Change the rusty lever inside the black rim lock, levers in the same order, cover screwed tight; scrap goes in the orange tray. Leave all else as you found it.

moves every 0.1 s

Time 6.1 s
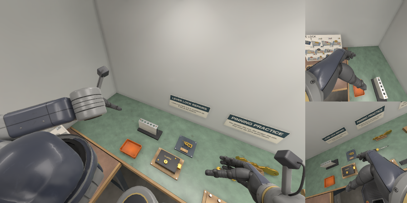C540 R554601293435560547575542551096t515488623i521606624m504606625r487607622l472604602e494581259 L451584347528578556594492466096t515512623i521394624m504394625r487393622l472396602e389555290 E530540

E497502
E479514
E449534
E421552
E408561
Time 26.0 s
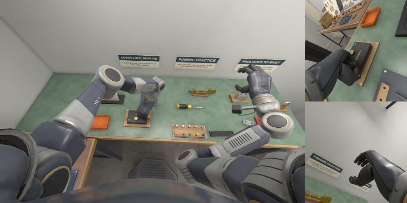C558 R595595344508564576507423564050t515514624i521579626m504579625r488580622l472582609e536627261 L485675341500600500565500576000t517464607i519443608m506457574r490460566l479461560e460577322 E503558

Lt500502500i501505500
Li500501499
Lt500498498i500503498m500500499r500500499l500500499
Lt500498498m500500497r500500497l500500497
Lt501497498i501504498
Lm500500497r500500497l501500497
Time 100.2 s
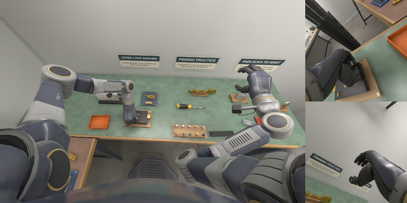C558 R595594344508564576507423564050t515514624i521579626m504579625r488580622l472582609e536627261 L462674328500600501504499600006t517468606i518437608m506457574r490460566l478461559e421573319 E503558

L500499498500555501500t500495500i500505500l501500500e534501511
L500500497500555501500i501505500e527503507
L500500498500539501500i501506500
L500500499500516500500t500501500i501506500
Lt500504500i500506500e499502499
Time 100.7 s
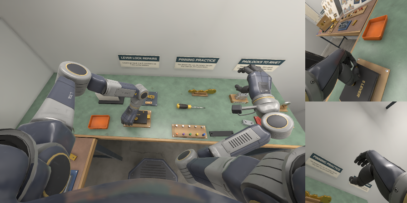C558 R595595344508564576507423564050t515514624i521579626m504579625r488580622l472582609e536627261 L462674328500600500566500575000t518465606i519444609m506457574r490460566l479461559e432573322 E503558

Lt500501499i500502498
Lt501497498i501504496m500500498r500499498l500500498
L501500500500499500500m500500497r500500497
L502499500500483500500t500495498i501506497m500500497r500500497l500500497
L502499500500461500500t500495498i501507497m500500497r500500497
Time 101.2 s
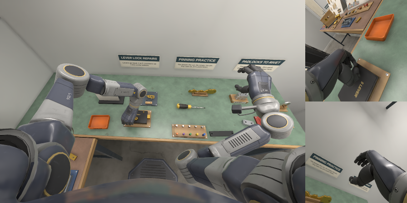C558 R595595344508564576507423564050t515514624i521579626m504579625r488580622l472582609e536627261 L462674328500600500551500586000t518464605i519445608m506457571r490460563l479461557e430575322 E503558

L501500500500447500500t500495498i501508496m500500497r500500497l501499498
L501500501500443499500t501494497m500500497r500500497l501499498
L500500501501443499500i502509495m500500497l500499498
L500500501501443500500t501493497m500500497r500499498l500500498
L500500501500443500500i502510494m500500497r500499498l500500498
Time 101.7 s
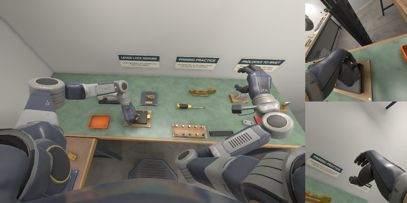C558 R595595344508564576507423564050t515514624i521579626m504579625r488580622l472582609e536627261 L463674328499600501452499587000t517464605i519445608m506457566r490459559l479460553e411579312 E503558

L499500501500443499500
L498500501500443499500t501492496m500499498r499499498l500499498
L498500501500443500500
L498500501500443500500
L497501501501445500500m500499499r500499499l500499499
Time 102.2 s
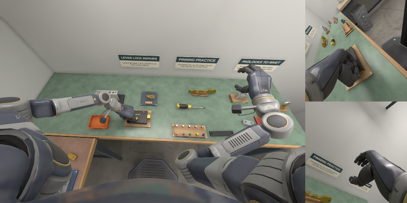C558 R595595344508564576507423564050t515514624i521579626m504579625r488580622l472582609e537627262 L463674329499600500400499502000t518464605i519445608m506456563r490458557l478459551e391579293 E503558

L497500500501457499500
L498500500500476499500
L498500500500488500500
L498500500500492500500
L498500500500492500500
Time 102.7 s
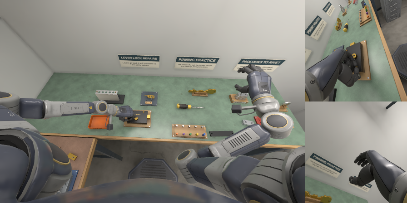C558 R595595344508564576507423564050t515514624i521579626m504579625r488580622l472582609e536627262 L462674329500600500406500466000t518464606i519445608m506455563r490458556l478458551e388572293 E503558

L498500499500492500500
L498500499500492500500
L498501499500492500500
L498500499500492500500
L500499499500493499500
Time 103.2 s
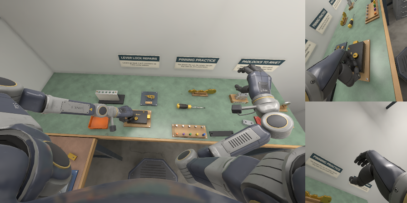C558 R595595344508564576507423564050t515514624i521579626m504579625r488580622l472582609e536627261 L462674329500600500412500453000t518464606i519445608m506455563r490458556l478458551e391564300 E503558

L499500499500493500500e505495507
Re499499503 L498500500500492500500t501494497i502509494r500499500e501499502
L498500500500491501500t500497499i501506496e499501499
L498500499500492501500
L498500499500493501500t500496499e497504496
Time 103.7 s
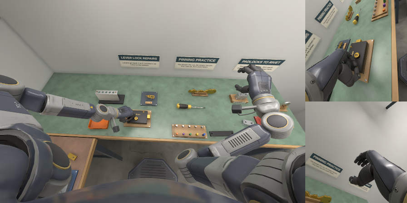C558 R595594344508564576507423564050t515514624i521579626m504579625r488580622l472582609e536626262 L462674329500600500419500441000t518464606i519445608m506455563r490457556l478458551e392564301 E503558

L498500499500484500500t501495498i502508495e497509494
L498500499501464499500t501494497
L498501498501449499500t501493496i502509494e491544473
L498501497500444500500t500492496i501509494e496562464
L499501497499444500500
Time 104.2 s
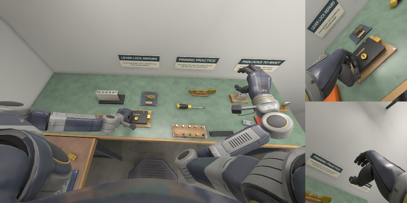C558 R595595344508564576507423564050t515514624i521579626m504579625r488580622l472582609e536627261 L462674329500600501484501401000t518464606i520445608m506455563r490457556l478458551e389581290 E503558

L500501497500444500500e524566476
L500500498500444500500
L500500498500444500500
L501500499501444500500t501496498i501505497e553552483
L501500499501444500500t500499500i500501500
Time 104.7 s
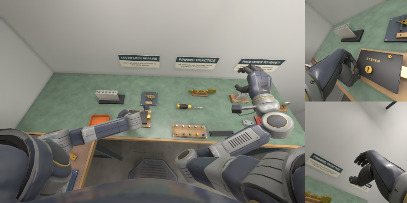C558 R595595344508564576507423564050t515514624i521579626m504579625r488580622l472582609e536627262 L462674329500600500577500437000t517464606i519445608m506455563r490457556l478458551e409613279 E503558

L501501498500462500500t501501500i500498500e537522497
L500501499500504500500t501503501i500497500e494494507
L500500501501539500500t500505500i499496500e460472511
L498499500501552500500t500503500i500497500
L498499499500555500500t500501500i500496500m500501505r500500503l500501501e451448517
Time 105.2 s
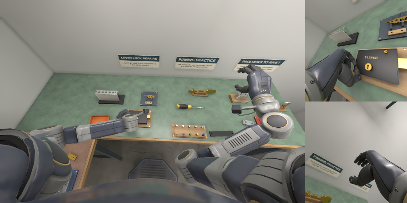C558 R595595344508564576507423564050t515514624i521579626m504579625r488580622l472582609e536627261 L462675329500600500549501413006t518468606i519440608m506455563r490457556l478458551e405608281 E503558

L499500499500556500500i500497500m500502507r500503506l501502505
L501500500500556500500i499498500m500502508r500501504l500502504e466437521
L502499501500556500500m500500506r500502505l501501505
L502498501500556499500r500501505l501501504e489439525
L502498501500556499500r500501503
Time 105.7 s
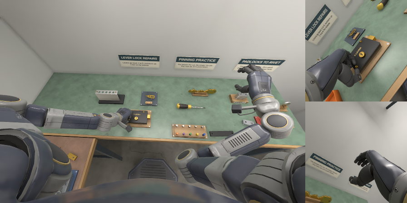C558 R595594344508564576507423564050t515514624i521579626m504579625r488580622l472582609e537626262 L461675329499600500449500414006t518468606i518438608m506457573r490460565l479461558e389576292 E503558

L503498501500556499500r500500502l500500502
L503498501500557499500m500500501
L503498501500557500500l500500501
L503499501500556500500m500500501e520498521
L505499499499556499500e517514514
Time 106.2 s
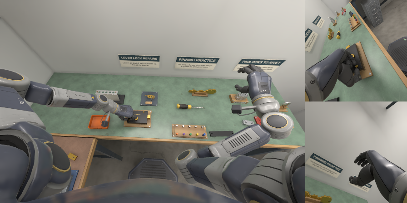C558 R595595344508564576507423564050t515514624i521579626m504579625r488580622l472582609e537627261 L462675329500600501400500503005t518468606i518439608m506457574r490460566l479461559e396563304 E503558

L504500497499556500500e517525511
L502500498500556501500e523526514
L501500499500556501500
L502499499500555501500
L503499498499555500500e542509522
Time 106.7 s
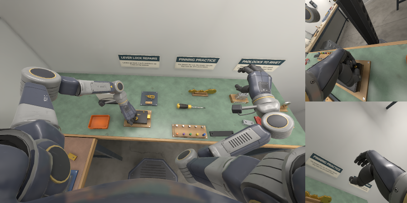C558 R595594344508564576507423564050t515514624i521579626m504579625r488580622l472582609e537627261 L462674329500600501453499588006t518468606i518438608m506457574r490460566l479461559e411571314 E503558

L502499497499556500500
L501500497500556501500
L500499497500555501500t500495500i501505500e534502511
L500499497500555501500
L500500497500548500500i501505500e519503504
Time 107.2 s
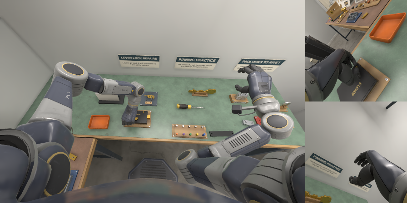C558 R595595344508564576507423564050t515514624i521579626m504579625r488580622l472582609e536627261 L462674328500600500553500585000t518464606i519442608m506457574r490460566l479461559e430573322 E503558

L500499499500528500500t499502500i500505500
L500500499t499504500i500505500
Lt500502500i500501499
Lt501497498i501503497m500500499r500500499l500500499
Li501503497m500500497r500500497l500500498
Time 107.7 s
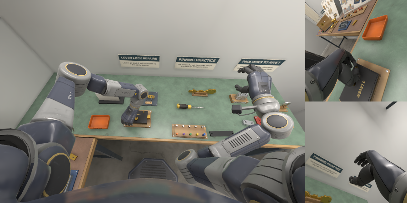C558 R595595344508564576507423564050t515514624i521579626m504579625r488580622l472582609e537627261 L462675328500600500565500576000t518465605i519445608m506457573r490460565l478461559e432574322 E503558

L500500499500487500500t500495498i501505497l501500497
L501499500500465500500m500500497r500500497
L501499500500449500500t500496499i501506497m500500497r500500497l501499498
L500500500501444500500t501495498i501507496m500500497l500499498
L500500501501444500500t501494498i501508496m500500497r500499497l500499498
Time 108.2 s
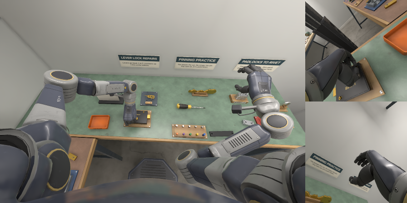C558 R595595344508564576507423564050t515514624i521579626m504579625r488580622l472582609e537627261 L463674328499600501494499600000t518464605i519444608m506456568r490460561l479460555e421577318 E503558

L500500501500445499500t501494497i502509495m500500497l500499498
L499500501500444499500t501493497m500500497r500499498l500499498
L499500501500444500500i502510494m500499498r500499498l500499498
L498500500501444500500
L498500500501444500500t501492496m500499498r499499498l500499499e461503459
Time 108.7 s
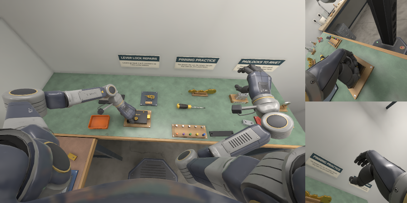C558 R595595344508564576507423564050t515514624i521579626m504579625r488580622l472582609e537627261 L463674329499600500410499544000t517463605i521445608m506456565r490458558l478459552e398580301 E503558

L497501500501445500500
L497501499501446500500
L498500499500456499500
L498500499500474499500
L499500499501487500500
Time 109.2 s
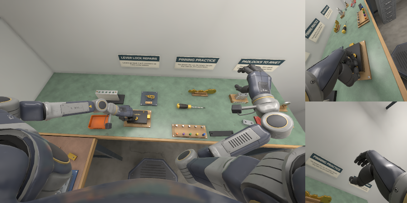C558 R595595344508564576507423564050t515514624i521579626m504579625r488580622l472582609e537627261 L462674329500600500404500471000t517463605i521445608m506455563r490458557l478458552e387575290 E503558

L499500499501493501500
L499500499500494500500
L499501499500493500500
L499501498501493501500
L499501498500494501500
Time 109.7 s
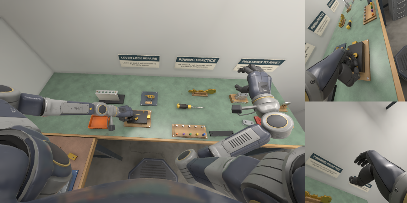C558 R595594344508564576507423564050t515514624i521579626m504579625r488580622l472582609e537627262 L462674329500600501409500458000t517463605i521444608m506455563r490458557l478458552e389568296 E503558

L499500498500494500500t503493497r500499499l500500499
L500500498500494499500
L500500498500493500500e507493510
Re499499503 L500500498500493501500
L499500499501492501500e501501501
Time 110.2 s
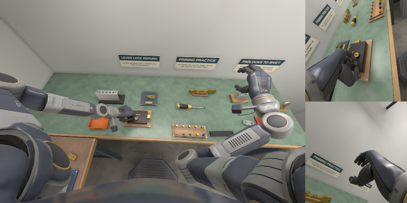C558 R595594344508564576507423564050t515514624i521579626m504579625r488580622l472582609e537627261 L462674329500600500416500446000t518464606i521445608m506455563r490457556l478458551e393562302 E503558

L499500498500493501500e496507494
L499501498500493500500
L499501498500488500500
L499501498500470500500
L499501498500453499500e494535481
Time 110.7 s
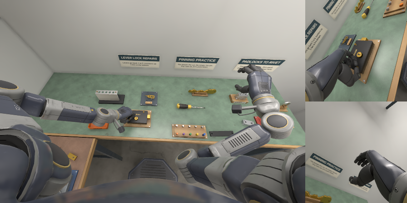C558 R595594344508564576507423564050t515514624i521579626m504579625r488580622l472582609e536627262 L462674329500600501440500420000t518464606i521445608m506455563r490457556l478458551e391567299 E503558

L499501498500445499500e493557466
L499501498500444500500
L500501498500444500500
L500501498500443500500e533565478
L501500498500443499500t503492496
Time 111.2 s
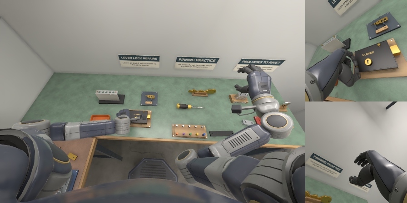C558 R595595344508564576507423564050t515514624i521579626m504579625r488580622l472582609e537627262 L461674329500600500539500408000t518464606i521445608m506455563r490457556l478458551e397599283 E503558

L501500499501444500500t502494497i499508495e551555483
L502500499501444500500t501498499i500502499
L501500498501452500500t500501500i500499500e547530495
L501500499501491500500t500502500i501497500
L500500501501533500500t500504500i501496500e467477510
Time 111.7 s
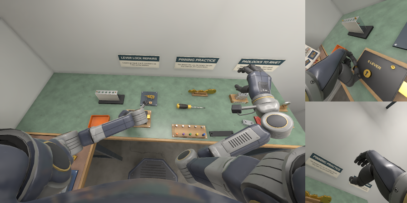C558 R595595344508564576507423564050t515514624i521579626m504579625r488580622l472582609e536626261 L462674328500600500582500443001t518466606i520443608m506455563r490457556l478458551e416618278 E503558

L498500501501552500500i501496500
L497500499500556500500i500495500m500501504r500501502l500501501e449448517
L499499499500556500500i498497500m500500506r500502506l501503503
L501499500500556500500t499500501i498498500m500500506r500501504l501502505e465437520
L502499500500556500500i498499500m500500506r500503504
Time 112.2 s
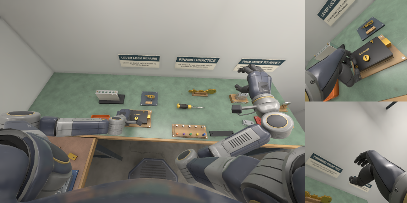C558 R595594344508564576507423564050t515514624i521579626m504579625r488580622l472582609e537627262 L461675329499600500492500400006t518468606i519438608m506456569r490459560l478460555e393590287 E503558

L502498501500556500500m500501505r500502504l500500502e487438525
L502498501500556499500i499500500l500500502
L503498501500556499500m500500502
L503498501500556499500r500500502l501500502
L503498501500556499500r500499502e516483522
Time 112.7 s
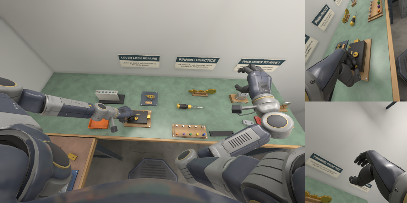C558 R595594344508564576507423564050t515514624i521579626m504579625r488580622l472582609e537627261 L462674329500600501409500458006t517468607i518438608m506456574r490461565l478460558e392564300 E503558

L503499501500556500500l500500502
L504499499499556500500e519507518
L505499498499556500500l500500501e517525511
L502500498500556500500e520530511
L500500498500556501500e531521519
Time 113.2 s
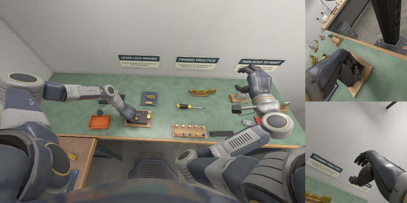C558 R595594344508564576507423564050t515514624i521579626m504579625r488580622l472582609e537626261 L462674329500600501419500558006t517468607i518438608m506456574r490460566l478460559e401570307 E503558

L501500498499556501500
L503499498499556501500e544507525
L503499497500555500500
L502499497500555500500
L501499497500556501500t500496500i500504500e539503514
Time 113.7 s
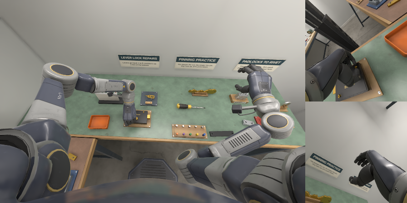C558 R595594344508564576507423564050t515514624i521579626m504579625r488580622l472582609e537627261 L462674328500600501511499599006t517468607i518438608m506456574r490460566l478460559e422572319 E503558

L501500497500556501500t500495500i500505500
L500500497500551500500i500505500e522503505
L500499499500532500500t500499500i500505500
Lt500504500i500505500
L499500499t500503499i500501499
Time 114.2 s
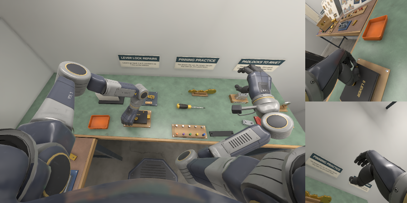C558 R595595344508564576507423564050t515514624i521579626m504579625r488580622l472582609e537627261 L462674328500600500565500576000t517466607i518444609m506456574r490460566l478460559e432573322 E503558

Lt501498498i501503497m500500499r500500499l501500499
Lm500500497r500500497l501500498
L501500499500493500500i501503499
L501500500500472500500t500497499i500504499m500500497r500500497l500500498
L501500500500453500500t500496499i500505498m500500497r500500497l500500498
